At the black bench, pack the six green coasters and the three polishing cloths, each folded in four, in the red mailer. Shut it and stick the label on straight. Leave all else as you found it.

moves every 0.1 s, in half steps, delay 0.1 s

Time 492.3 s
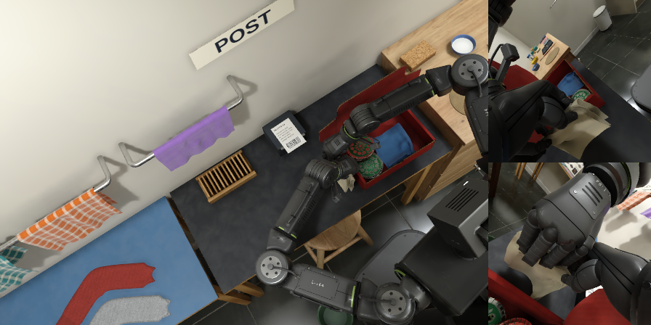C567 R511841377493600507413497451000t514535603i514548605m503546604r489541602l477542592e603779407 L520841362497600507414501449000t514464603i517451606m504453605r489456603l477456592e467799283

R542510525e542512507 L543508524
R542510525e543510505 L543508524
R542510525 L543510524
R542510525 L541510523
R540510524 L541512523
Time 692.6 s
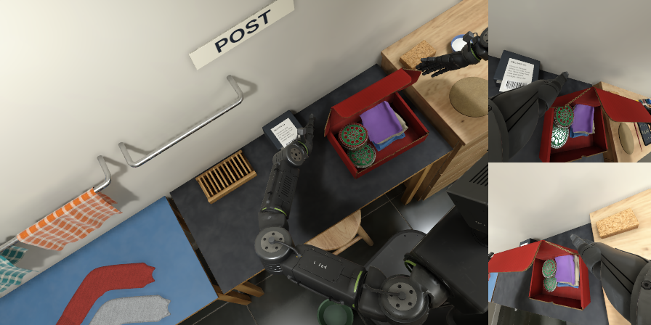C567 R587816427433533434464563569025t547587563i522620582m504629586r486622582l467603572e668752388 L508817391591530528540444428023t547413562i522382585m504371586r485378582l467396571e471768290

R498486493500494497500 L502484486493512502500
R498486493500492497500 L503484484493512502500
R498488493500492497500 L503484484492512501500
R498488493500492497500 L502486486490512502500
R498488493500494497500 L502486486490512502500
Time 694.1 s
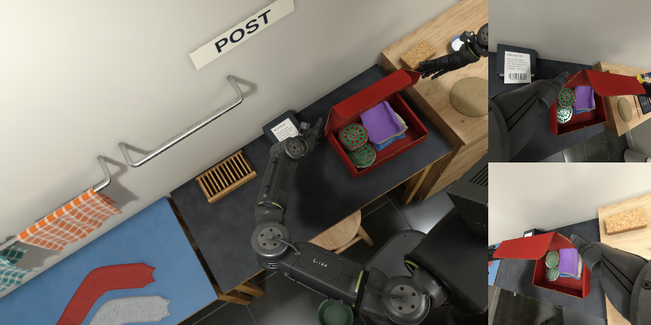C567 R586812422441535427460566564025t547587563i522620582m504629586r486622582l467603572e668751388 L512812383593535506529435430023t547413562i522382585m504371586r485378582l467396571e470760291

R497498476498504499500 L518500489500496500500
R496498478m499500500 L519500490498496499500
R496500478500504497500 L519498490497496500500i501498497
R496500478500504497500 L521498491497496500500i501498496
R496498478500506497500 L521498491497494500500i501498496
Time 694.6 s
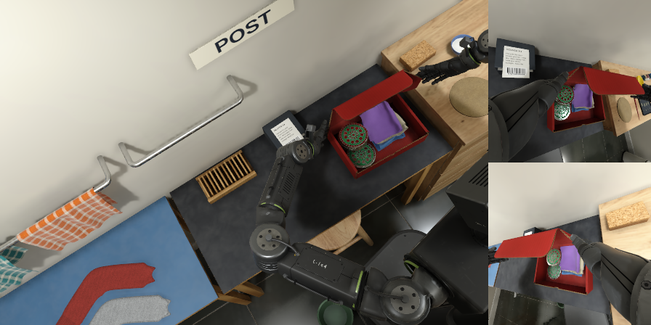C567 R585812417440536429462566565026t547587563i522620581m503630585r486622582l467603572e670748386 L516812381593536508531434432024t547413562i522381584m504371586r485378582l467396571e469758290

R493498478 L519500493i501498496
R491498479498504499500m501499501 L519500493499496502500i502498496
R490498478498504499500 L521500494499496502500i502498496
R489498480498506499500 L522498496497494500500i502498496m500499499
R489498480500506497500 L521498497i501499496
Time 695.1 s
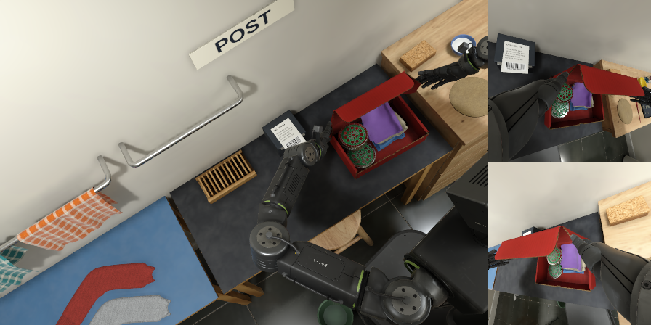C567 R583812413437536431466567566026t547587563i522621581m504630585r486622582l467603572e671747385 L520812380592536511534433434025t547413562i522380582m504371586r485378582l467396571e469755291

R489498480m500498501 L521498497497496500500m500501500
R487500481500504497500 L520500499497496500500m500500499
R487500481498504499500 L520500499497496500500m501500500
R487500481498504499500i502498502m500498501 L520500499497496500500m500501502
R487500481498504499500m500499502 L523500498497496500500i501501502
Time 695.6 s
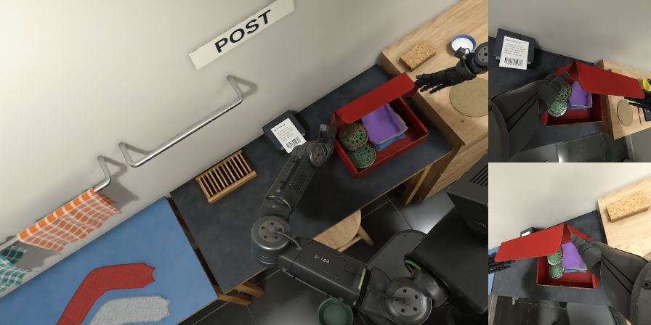C567 R581812411435537433470568567025t547587563i522621580m504628585r486622582l467603572e671745385 L524812381592537514537432437027t547413562i523378577m503369583r485378582l467396571e470752293

R486500483498504499500m500499502 L520500499499496502500i501502503m500502502
R488500484498504499500i502497503m500500501 L517500499500496500500
R491498486m500501499 L514500499i501502504
R492498488500502500500 L511500499498498499500m501502503
R495498490 Li501503504m500501502
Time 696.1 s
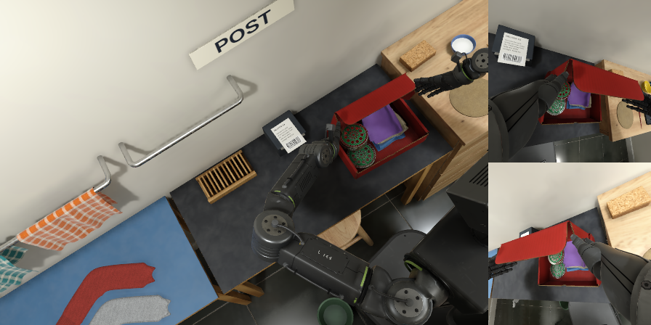C567 R578813408433537435474569567025t547587563i522622579m504628586r486622582l467603572e671745385 L527813381591537517540431439026t547413562i523377578m503371585r485378582l467396571e471748296

L505500497i500504504m500501500
Li500502502
R498498496500498500500i502497504 L503498497i500504505
Li500505506m500499499
Ri502496505 Lm500498497
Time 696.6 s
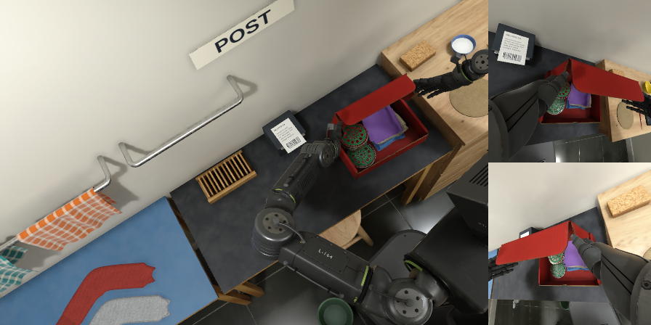C567 R578813407433537436474570567026t547587563i522622580m504628586r486622582l467603572e671745385 L528813381591538517540431440024t547413562i523379580m504373588r485378582l467396571e472747296

Li500503504m500497496
Ri502496505 Lm500498497
hold
R501500496i502497504
R502500494i502496504 L502500494
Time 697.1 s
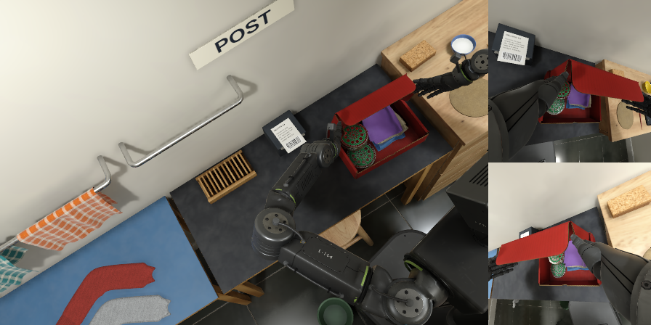C567 R578813407433537435474570567025t547587563i522621582m504628586r486622582l467603572e671745385 L528813381591538517540431440024t547413562i522379581m504373588r485378582l467396571e472747296

R502502491499500502500 L505502491503502497500
R505504488499500504500i502497503 L506504487i501504504e497510495
R507506485 L506506484504502495500e497512495
R509506484498498506500 L506508481502500494500
R509508484498498506500i502497502 L507508482502500494500
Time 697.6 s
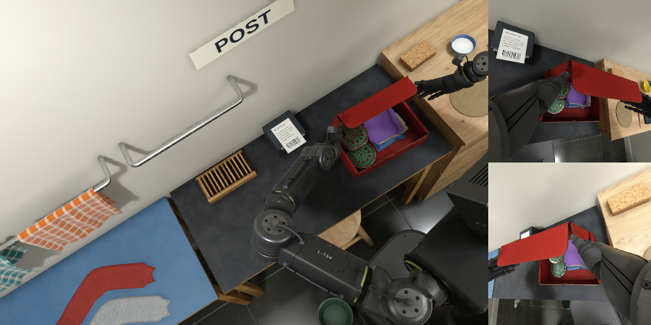C567 R579814406432536436473569567025t547587563i523620582m504628586r486622582l467603572e671745385 L529814380592536517539431439024t547413562i522380581m504373588r485378582l467396571e471748296

R509508484498498506500i502498502 L507510482502500494500
R509508484498498506500 L507510482502502494500
R509508484498498506500i501498502 L507510482502502494500
R509510484 L507508482502502494500
R507510485497500503500 L507510482
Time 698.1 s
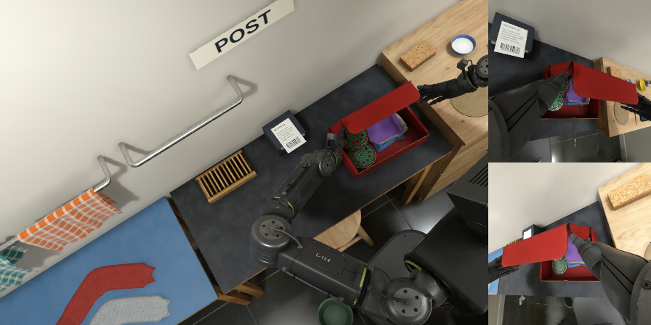C567 R581816403431532434470570565025t547587563i523620581m504628586r486622582l467603572e672744384 L530816377593532518536430438023t547413562i523380582m504373588r485378582l467396571e470751293

R507510485497500503500 L507510482502500494500i499503504
R506510484496498505500 L507510482
R506510484i500497503 L507510482501502496500i499502503
R506510484497498503500 L507512485501502496500
R507512485497500503500 L507512485
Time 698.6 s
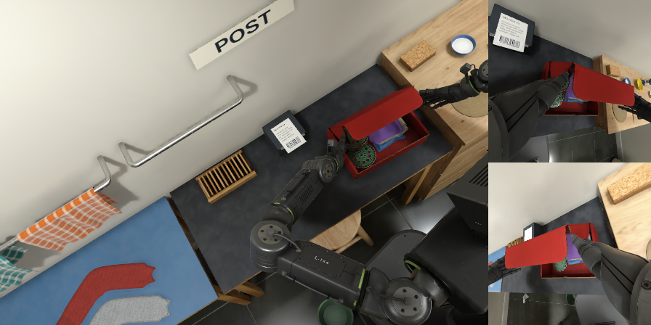C567 R582818401431529434468570564025t547587563i523620582m504628586r486622582l467603572e672745383 L531818374594529518534430437024t547413562i523380582m504373588r485378582l467396571e469753291

R507512485 L507512485501500496500i500502502
R507512485496498502500 L507512485i500502502
R505512485i500497503 L507514485498502496500i500501501
R505512485 L506512487
R505512485 L506512487
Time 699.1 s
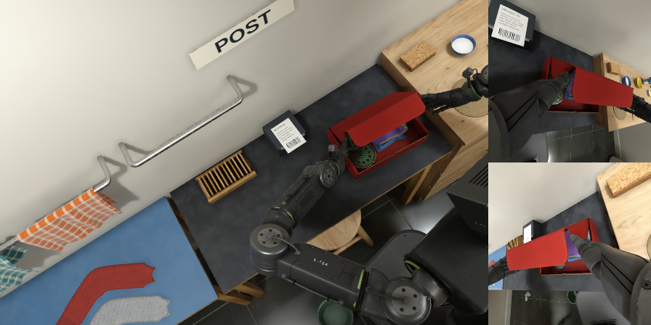C567 R584821398431526433467571562024t547587563i523619582m504628586r486622582l467603572e672745383 L532821371595527518532429437023t547413562i522381584m504373588r485378582l467396571e469756289

R506512487i500497503 L506514487i500500499
R505512488 L508514488i500500499
R504510490497500500500i500498503 L506510490i500500498
R502508491 L505508491500500497500i500499497
R502508491i500499502 L505506491i500499497
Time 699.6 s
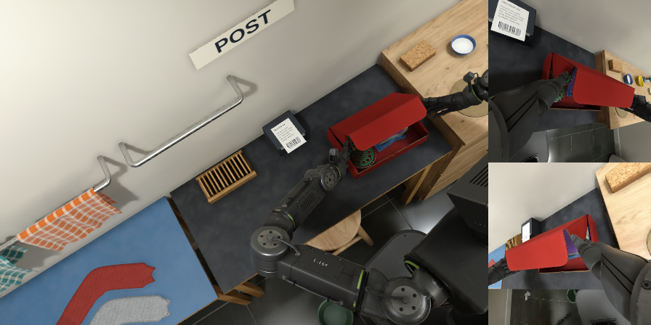C567 R585823397431526433467571562024t547587563i523619583m504628586r486622582l467603572e672746384 L533824369595527518532429437023t547413562i522382584m504373588r485378582l467396571e469759289

Ri500500501 Li500499496
Li500498496
Ri499500500 Li500498496
Ri500500499 Li501498496
Li501498495
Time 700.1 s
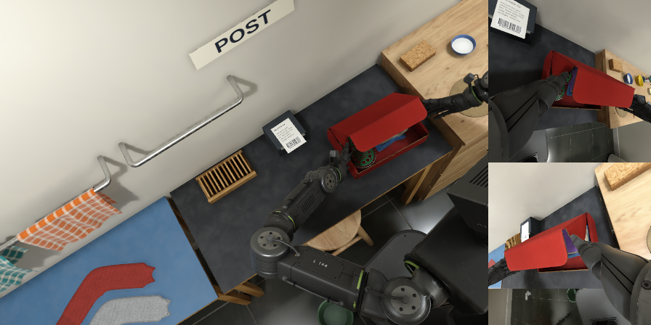C567 R585825396430526433468572561024t547587563i522620583m504628586r486622582l467603572e672747384 L533824369595526518531428438024t547413562i522378579m504373588r485378582l467396571e468760288

Li501499497
Li501501501
Ri500501498 Li500502503
Ri500501497 Li500502504
R498498496498498499500i500502497 L501498498498502499500i499502504
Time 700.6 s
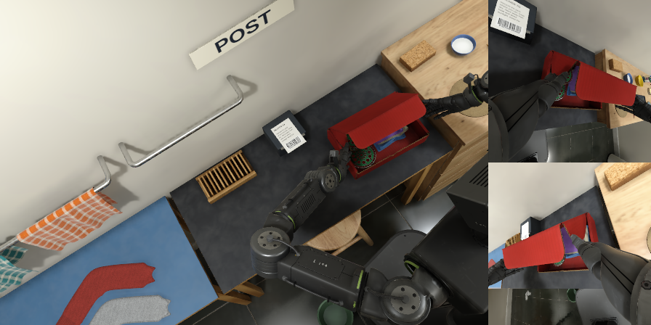C567 R585825396430526433468572561024t547587563i522619584m504628586r486622582l467603572e672747384 L533824369595526518531428438025t547413562i523377575m504373588r485378582l467396571e469760288

R498496499494498498500i500502497 L500496500495502496500i499503505
R496494502491500495500i500501496 L497494503491502495500
R496490505487500494500 L496492505487500494500i499503504
R493488508485500493500i501499499 L495488509484500491500i499503504
R493488508482498493500i501499499 L495488509482500490500i500501502
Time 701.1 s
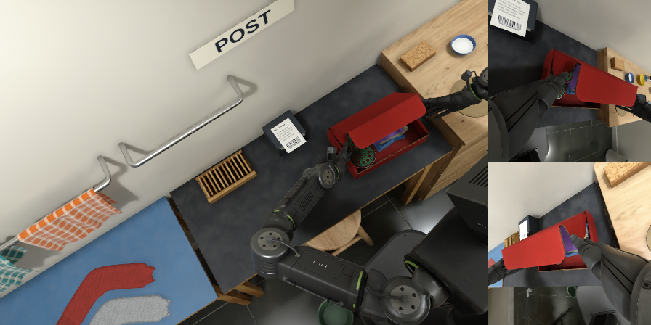C567 R585823397431524431470576557025t547587563i522620580m504628586r486622582l467603572e672747384 L532824370596524516529424442024t547413562i523379579m504373588r485378582l467396571e469761288

R492486509482498490500i501500500 L495486509482500490500i500501502
R492486509482500490500i501500500 L494486510482500490500i500502503
R492486509482500490500 L494486510482500490500i500503504
R492488509481500491500 L494488510484502488500i499504505
R492488509481500491500i501500501 L495488509484502488500
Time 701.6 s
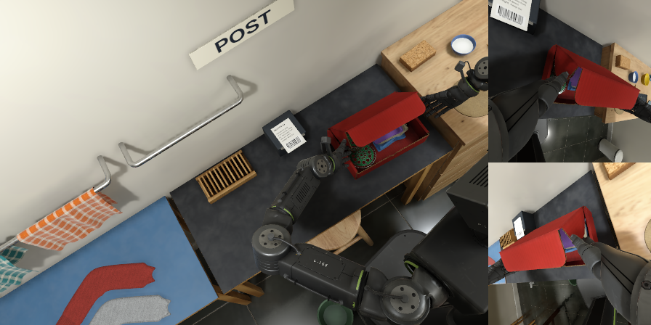C567 R583821399433519428476585546025t547587563i522621579m504628586r486622582l467603572e670748386 L531821372597520514524415453024t547413562i523380581m504373588r485378582l467396571e470761290

R495490509482500490500i501499502 L496490507482500490500
R495490506482500490500 L498490506482500490500
R496490505482498490500 L498490506482500490500i500501502
R495492503484498491500i500499502 L499492504482500490500
R496494502485500490500 L502494501482500493500
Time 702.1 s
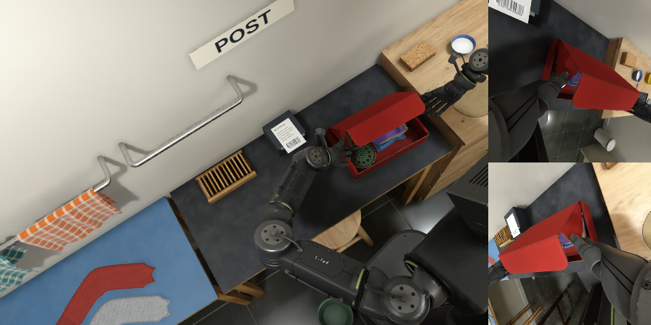C567 R582819402434514426482592534025t547587563i523621579m504628586r486622582l467603572e669751387 L530819374598514511517408465024t547413562i522380583m504373588r485378582l467396571e471762293

R494498498491500489500 L504496501486500498500i500501501
R492498493499500486500i499498503 L509498502488502505500e510476525
R491498492505500485500 L513500503490502512500
R489498491507500485500 L516500503491500513500i500503502
R489500491508500488500 L516500503494500513500i500502502
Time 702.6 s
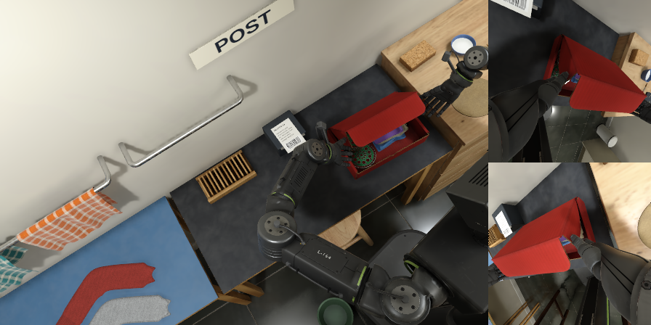C567 R581818402435518426492595531025t547587563i523621581m504628586r486622582l467603572e667753388 L531818376598517510519405475024t547413562i522380582m504373588r485378582l467396571e473759297

R489500491506498490500 L511500502495500512500i500501501
hold
Ri499500500 L506500500i500499499
Rt501499501i500501499
L503500500500502500500t501502502i500499498
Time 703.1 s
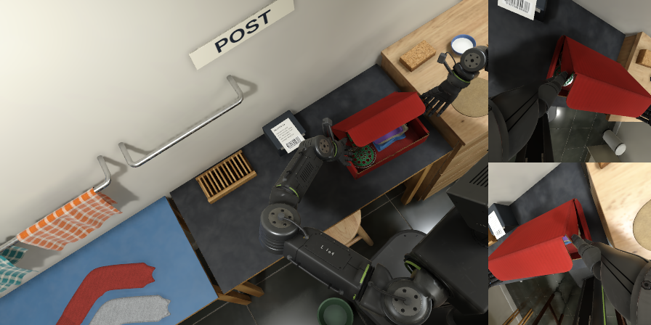C567 R580819401437525427498594534023t546588562i522620582m504628586r486622582l467603572e667753389 L533819376597524510526406478022t546412561i522381583m504373588r485378582l467396571e475754301

Li500499499
Lt501502503
Rt503498502 L503498497t502502503
hold
hold
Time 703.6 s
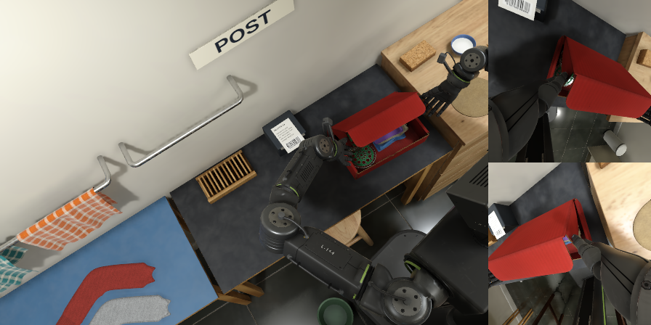C567 R580819401437525427498594534024t545588562i522620582m504628586r486622582l467603572e667753389 L533819376596525510526406478023t546412562i522379581m504372588r485378582l467396571e475754301

Rt503498502
R498500493 L505500497t502502502
R499502492t504498502 L505502494t503503503
R499506489502498501500 L507504492503502500500
R502508486503498503500t504497502 L506506490504502501500
